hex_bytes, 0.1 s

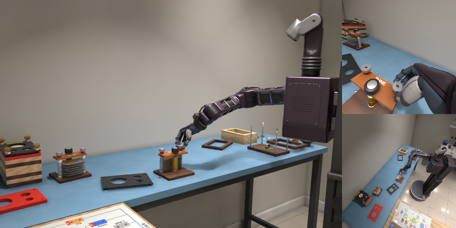R 50 344 1333, -32 91 -28, -65 1 76, 13, tips 9 28 103, 22 54 105, 3 53 105, -8 34 52, -17 33 47. Base. Camera 455, 0 15 99, 100 -1 0

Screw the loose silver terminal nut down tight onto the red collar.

8008008007807F7923FFF80580E7F07FE7F87F37FD7F47F28008008007FD8017F4800800800
